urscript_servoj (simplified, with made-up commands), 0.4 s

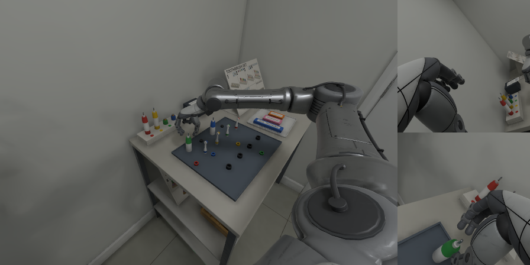R joints 58 80 -59 115 86 -47 6, 634 -308 114, 1 1 -100, 73 68 1, 40, tips 14 23 134, 26 79 135, 7 78 135, -11 44 71. L joints 43 31 23 133 80 -93 4, 561 225 369, 42 -51 -75, -44 61 -66, 104, tips 9 10 133, 25 -112 135, 6 -113 135, -11 -113 131. Torso joints 675. Base. Head -32 37. Camera 129 -47 547, 67 -42 -61, -53 -85 0
right: servoj([1.0205, 1.3909, -1.0284, 2.0011, 1.5037, -0.8289, 0.1113])
right: rq_move(158)
right: set_thumb([0.014, 0.023, 0.134])
right: set_index([0.026, 0.079, 0.135])
right: set_middle([0.007, 0.078, 0.135])
right: set_ring([-0.011, 0.044, 0.071])
left: servoj([0.7444, 0.5482, 0.4096, 2.3159, 1.3899, -1.6280, 0.0733])
left: rq_move(0)
left: set_thumb([0.009, 0.010, 0.133])
left: set_index([0.025, -0.112, 0.135])
left: set_middle([0.006, -0.113, 0.135])
left: set_ring([-0.011, -0.113, 0.131])
set_torso([0.675])
set_base([0.000, 0.000, 0.0000])
set_head([-0.5602, 0.6470])

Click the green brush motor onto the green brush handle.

right: servoj([0.9393, 1.3509, -1.0589, 1.9874, 1.4019, -0.7576, 0.1258])
right: rq_move(157)
right: set_index([0.026, 0.078, 0.135])
right: set_middle([0.006, 0.078, 0.135])
right: set_ring([-0.011, 0.043, 0.071])
set_base([0.000, 0.000, 0.0003])
set_head([-0.5591, 0.6469])
